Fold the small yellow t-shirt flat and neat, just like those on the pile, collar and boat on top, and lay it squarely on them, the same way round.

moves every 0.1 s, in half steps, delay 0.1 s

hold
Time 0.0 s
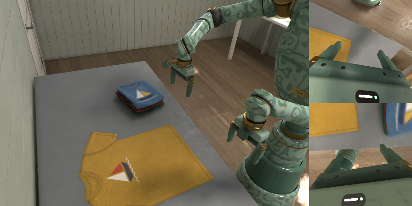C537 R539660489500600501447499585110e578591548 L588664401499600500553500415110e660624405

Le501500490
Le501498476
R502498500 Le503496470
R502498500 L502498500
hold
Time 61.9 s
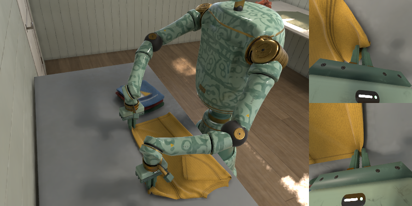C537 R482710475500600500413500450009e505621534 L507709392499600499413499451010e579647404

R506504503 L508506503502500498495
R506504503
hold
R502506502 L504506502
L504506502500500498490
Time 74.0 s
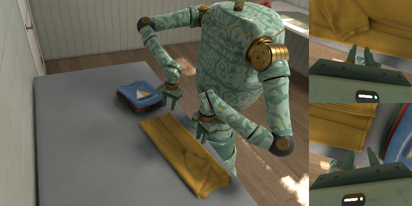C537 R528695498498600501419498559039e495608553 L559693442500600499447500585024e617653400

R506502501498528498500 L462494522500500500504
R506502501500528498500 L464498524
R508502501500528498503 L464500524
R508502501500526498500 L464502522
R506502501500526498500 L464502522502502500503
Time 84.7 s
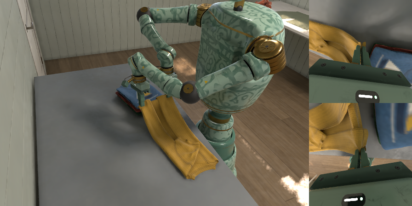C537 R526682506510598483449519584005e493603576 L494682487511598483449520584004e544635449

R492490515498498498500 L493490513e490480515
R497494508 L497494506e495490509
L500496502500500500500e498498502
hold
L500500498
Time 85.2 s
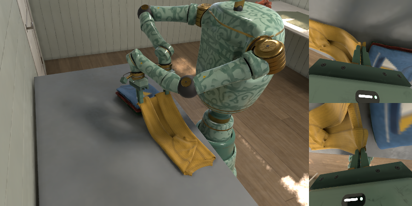C537 R524680509511598482448521583005e494602582 L493680490511598482448521583004e541631452

hold
hold
R502500500
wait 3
B500497500
B502489500
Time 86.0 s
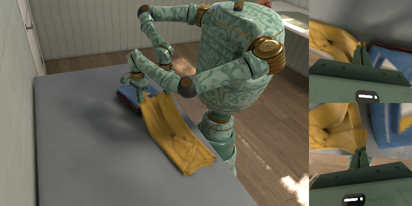C537 R524680509511598483448521583005e494602582 L492680489511598482448521583004e541631452

B504476500
B506464500
B507455500
B508450500
B507451500
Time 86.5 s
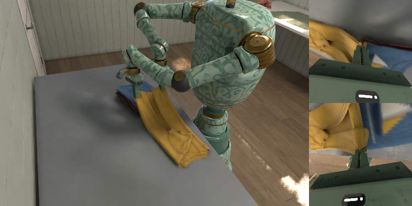C537 R517680522511598483448521583005e487602595 L485680502511598482449521583004e534631465

B507454500
B506461500
B504472500
B502486500
hold
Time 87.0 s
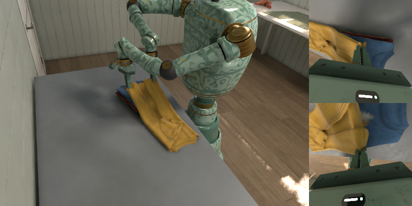C537 R506680542511598482448521583005e477602614 L475681523512598481449522583004e524631484

hold
hold
hold
hold
hold
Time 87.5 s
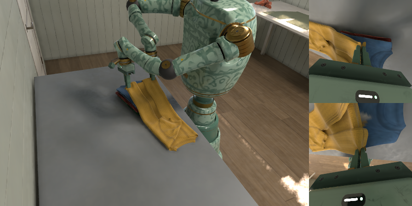C537 R506680542511598482448521583005e476602615 L474680523512598482449521583004e523631486

hold
hold
R498502504 L498502504
R495506507502500502500 L497504506502500502500
R491510513504498504500 L493508511504498504500
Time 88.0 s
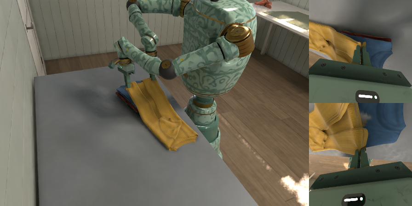C537 R506680542511598483448521583005e476602616 L474681523511598482449521583004e523631486

R490512515506498503500 L489512513507498505500
R488516519507498505500 L488516517507498505500
R486520522507498505500 L488520519509498507500
R486522522509498505500 L488522519509498507500
R488524519511498505500 L488522515509498507500
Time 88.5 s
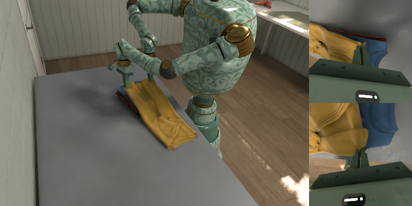C537 R503684547508599488446514583005e476603616 L472684527508599488447514583004e524632488

R488526515509498507500 L490524515511498507500
R490526515509498507500 L492526515511498507500
R492524515509498507500 L491526511509498507500
R491520511509498507500 L493522511507498507500
R495516509 L495516507507498505500
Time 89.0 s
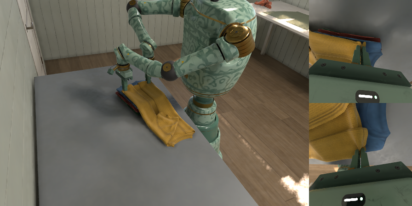C537 R500692551502600497444503583005e476605614 L468692531502600497445504583004e526636490

R497512506504500502500 L496510504504500504500
L498510504
hold
R498504502
hold
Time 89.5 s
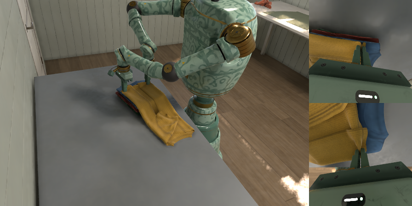C537 R499693552500600500444501583005e476606613 L468693532500600499445501583004e526636490

hold
R498502502 L498506502
L498502502
L500502502
L500500502
R500500502
R498500502500500502510 L500502502502500500510
R496502504500500502507 L498500504502500500508
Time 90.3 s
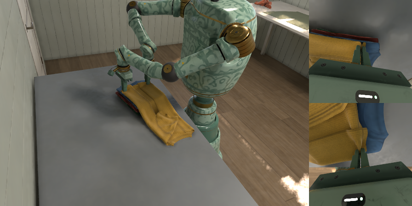C537 R499693552500600500444501583005e476606613 L468692532500600500444500583007e526636489

R497500506 L496500504
R497500506502500500504 L497500506500500500504
R497502506502500500509 L497500506500500500509
R496502504500500500500 L496500504
R498500504500500500505 L496500504500500502504
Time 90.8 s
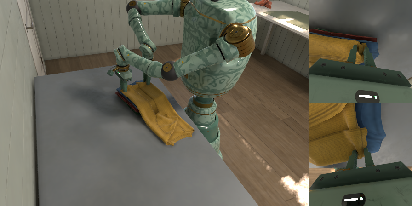C537 R498693554500600500444500583021e476605614 L467693533501600500444500583021e526635491

R498502504 L497500506
R496502504500500500504 L498502504500500500505
R497500506 L498502504
R499500506500500500505 L498500504500500500504
R498502504 L496500504
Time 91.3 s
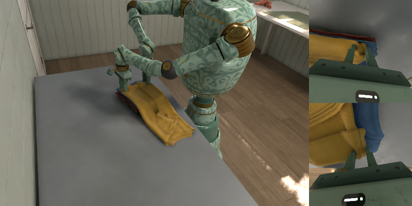C537 R497693555500600500444500583030e476605616 L466693534500600500444500583031e525634492

R498502504500500500504 L496502504500500500505
R496500504 L499500506
R497500506500500500505 L498500504500500500504
R496502504 L496502504
R498502504 L496502504
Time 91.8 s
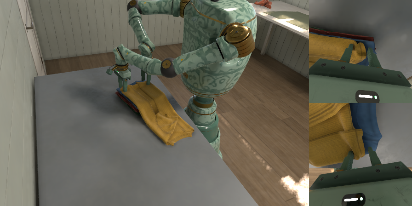C537 R496694556500600500444500583045e477605617 L465693536500600500444500583044e525633494

hold
hold
hold
R500490500 L500490500
R500478500 L500478500
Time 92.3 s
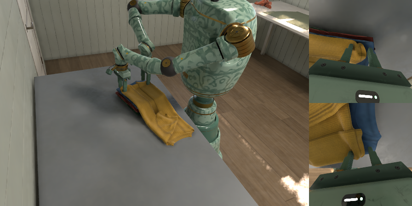C537 R496694556500600500444501583045e477605618 L465693536501600500444501583044e525633496

R502470498 L502470498
R504470496 L504468498
R504474496 L504472496
R502478498 L502480498
R502488500 L502490500
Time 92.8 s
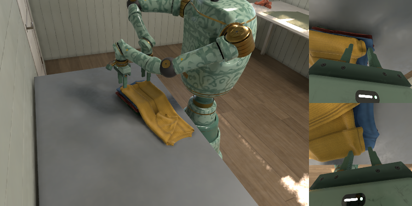C537 R497687556500600500444500583044e477601618 L465685535500600500444500583043e524632493

L502496502
hold
hold
R504500496500500500495 L504500496500500500496
R507500491500498500485 L509500491500498500486
R510502485 L514504484
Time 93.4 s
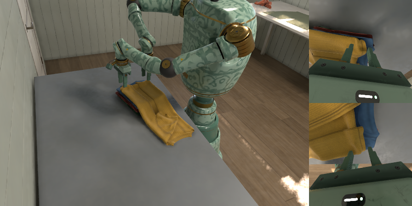C537 R497686555500600500444500583031e476600618 L466685535500600500444500583030e524632492

R514504480500498502488 L518506482500498502488
R516510478 L520510480
R518516478500498500492 L522516479500498500492
R516520480 L516520482
R512522485 L513522487
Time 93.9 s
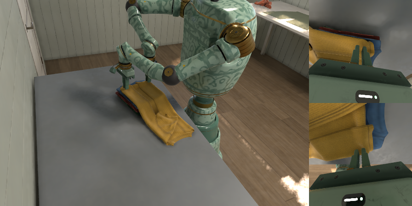C537 R501689550500600500443500582009e475602611 L471688530499600500443499582009e527637484

R507518491 L509518491
R506512495500500500500 L505514493
R504506498500500500497
L502502500498500500497
R500500500500500500507
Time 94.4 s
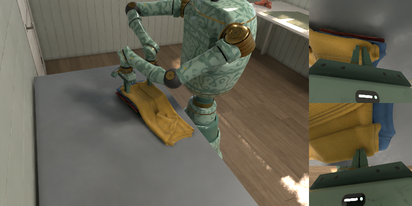C537 R502692548500600500443500582001e475605607 L472691528499600500443500582009e529640482

L502498500500500500500
R500498500500500500497 L502498500500500500506
hold
hold
R502500500500500500508 L500500500
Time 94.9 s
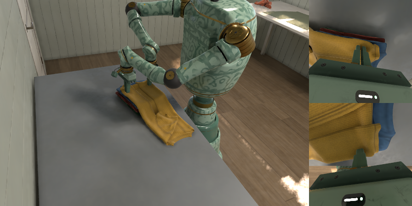C537 R502692548500600500443500582000e475605607 L472691528499600500443500582005e529640482

hold
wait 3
R500500500
R500502500 L500502500
L500504500
R502502500 L502504500
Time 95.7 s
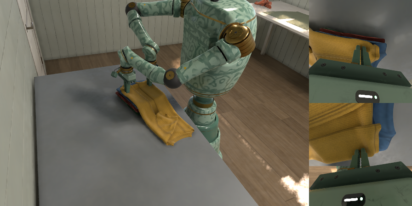C537 R502693548500600500443500582006e475606607 L472692528499600499443500582005e529640482

R502502500 L502502500
R500502500 L502502500
R500502500 L500502500
R500502502500500500507 L500504502500500500508
R498502504 L498502504
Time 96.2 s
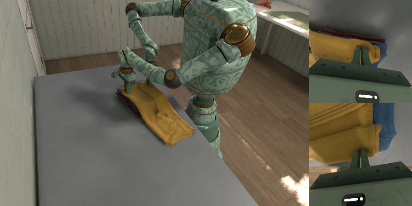C537 R502693548500600500443500582006e475606607 L472693528499600500443500582005e529640482

R497502506500500500508 L497500506500500500512
R497502506 L495502507
R497502506500500500506 L495502507500500500507
R495502507 L497502506
R495502509500500500507 L497502508500500500506
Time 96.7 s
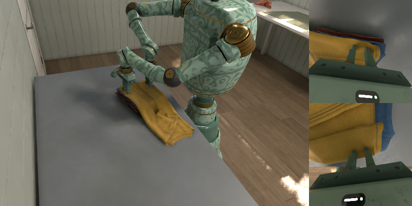C537 R501694549500600500443500582024e476606608 L471693529500600500443500582025e528639484

R495502509 L495502509
R495502509500500500506 L495502509500500500507
R495502509 L495502509
R495502507500500500507 L495502509502500500507
R495502507 L495502509
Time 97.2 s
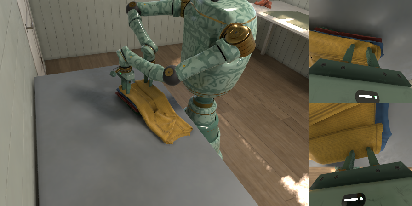C537 R500693551500600500443500582043e476606610 L470693531500600499443500582043e528639486

R495502507500500500506 L495502509500500500506
R495502509 L497500508
R495502509500500500507 L497502506500500500507
R493502509 L495502507
R495502507500502500507 L495500509500500500506
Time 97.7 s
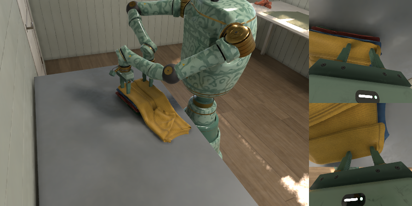C537 R499693552500600500442500582055e476606613 L469692532500600500443500582055e527637489

R495502507 L495502509
R495502509502500502506 L495502507500500500507
R495502509 L497502506
R495502507500500500507 L497502506500500500506
R495502509 L495502509
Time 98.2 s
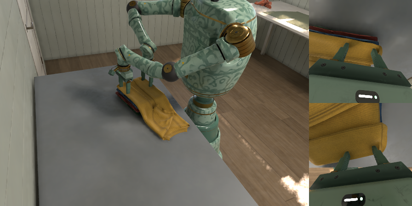C537 R498693554499600501443499582074e476605614 L468692534500600500443500582073e526636491

R495502509500500500506 L495502509500500500507
R495502509 L495502509
R495502507500500500507 L497502506500500500507
R493502507 L497500506
R495502507 L497500506
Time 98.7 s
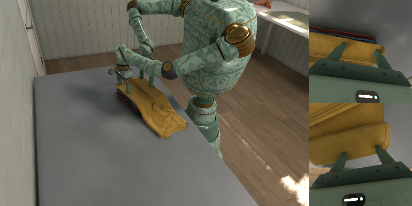C537 R497693555500600500443500582086e477605616 L467692535500600500443500582086e526635493

hold
L498502502
hold
hold
R498490502 L500488502
R498476502500500500497 L500476500500500500497
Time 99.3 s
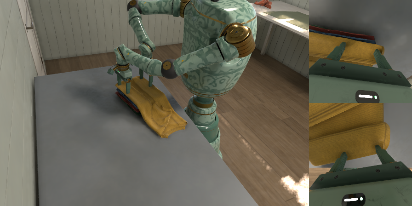C537 R497693556500600500443500582086e477605617 L467692536500600500443500582086e526635494

R500466500 L500464498
R506462495500500500490 L504460496498500500483
R508460481502498500483 L508460483
R510464467502498500475 L510464467500498500482
R516470446 L516472446
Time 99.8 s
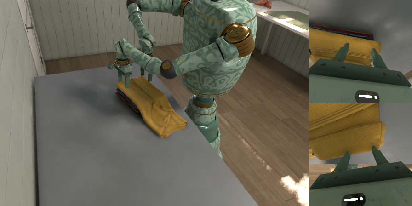C537 R497685554500600500442500582066e476599616 L467684535499600499443500582066e525633490

R521476433500498500486 L521480431500498498486
R524486429 L524490427500498498500
R523494433500498498500 L522496431
R518498448 L518500448500498498500
R512500466 L512500466
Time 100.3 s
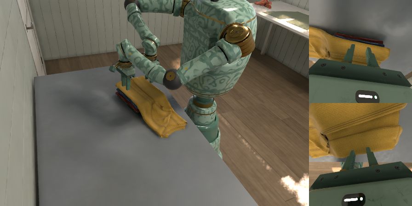C537 R502680538500600501441499581034e475596598 L472679518499600500441500581034e528637473

R506500485 L506500485
L504500496
hold
hold
hold
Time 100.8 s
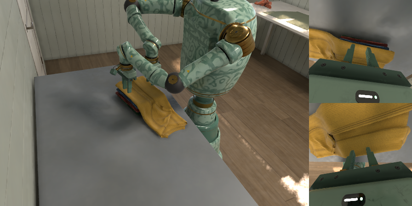C537 R503680533500600500441500581034e475596593 L474679513500600500441500581034e529637469

B497505500
B491513500
B485522500
L506498497500500502500 B479530500
L504498498 B476535500
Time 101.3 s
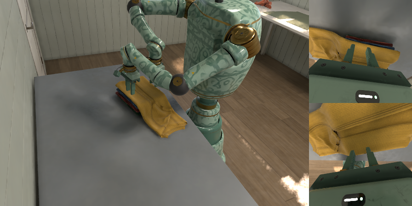C537 R512680527501600500441500581034e484596587 L482679507500600500441500581034e538637463

B475537500
B475537500
B477534500
B482527500
B487519500
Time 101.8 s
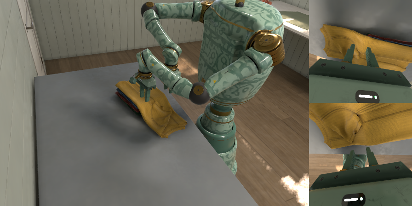C537 R529680515500600501441500581034e498596576 L499679495500600500441500581034e553637452

B494509500
hold
R498500502
hold
hold
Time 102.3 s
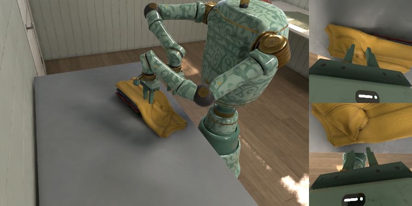C537 R532680513500600500441500581034e503596572 L502679493500600500441500581034e558637448

hold
hold
R505502493 L505502493
R510504485 L512504483
R517506474502500502500 L517506472502500502500
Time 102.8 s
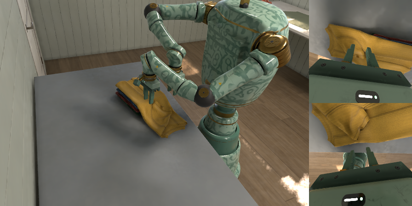C537 R532680512500600500441500581034e503596572 L502680492500600500441500581034e558638448

R522508465 L522510463
R526512459502500504500 L527514457504500502500
R527516455502500504500 L529518453504500502500
R529520454 L531520450504500502500
R529522456502500502500 L529522453504500502500
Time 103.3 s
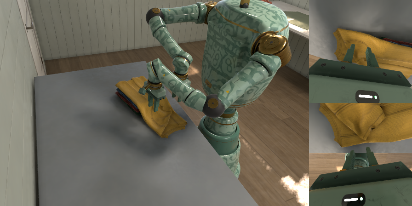C537 R538684501498600503441496581034e506598558 L509683481498600503441497581034e565642437

R527526457502500504500 L529526454
R527528457502500504500 L529532456502500502500e547526473
R526534461502500502500 L527534457502500502500
R524536463 L526536459502500502500
R522534465500500502500 L522536465502500502500
